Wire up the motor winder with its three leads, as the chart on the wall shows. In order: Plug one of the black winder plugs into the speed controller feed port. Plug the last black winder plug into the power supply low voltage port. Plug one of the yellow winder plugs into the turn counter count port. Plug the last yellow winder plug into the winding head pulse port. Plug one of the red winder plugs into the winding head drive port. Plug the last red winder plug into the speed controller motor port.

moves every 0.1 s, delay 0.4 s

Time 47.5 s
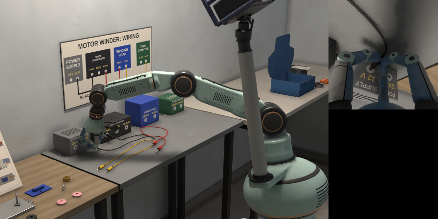C517 R420692727482597514443501418002t500486633i501503632m491506632e517618716

R497499502509500512500t500510494i490492491m510493492
R496499502508500511500t500511493i488491489m511492490
R496498503507500509500
R495498504505500506500
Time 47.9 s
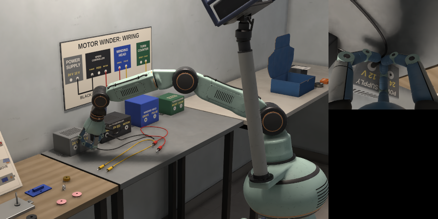C517 R419692728472593522443502418002t500486633i501503632m491507632e521609715

R493497505503500504500m511492491
R492498506
R493498505
hold
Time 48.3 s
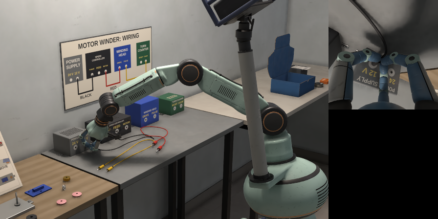C517 R419692728459586532443503418002t500486633i501503632m491507632e524605714

hold
R493496504
R493495504
R492496504
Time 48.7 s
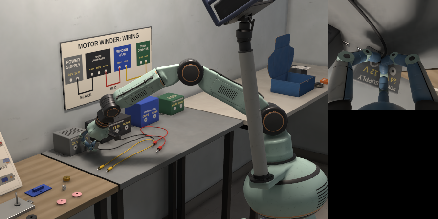C517 R418692729458584533442503418002t500486633i501503632m491507632e523605714

R492497503
R491498502
R491499503
R492500504
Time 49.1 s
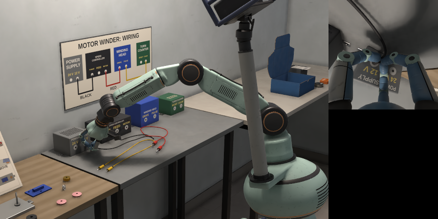C517 R418692729458585533442503419002t500486633i501502632m491506632e523605714

R493501505
R494501506
R494501507
R495499507
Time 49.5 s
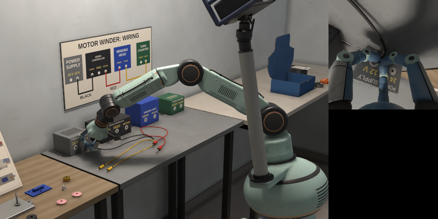C517 R418692728458584533442503419002t500486633i501502632m491506632e523606713

R495498507
R495497507
R494496506
R493495505501499501500
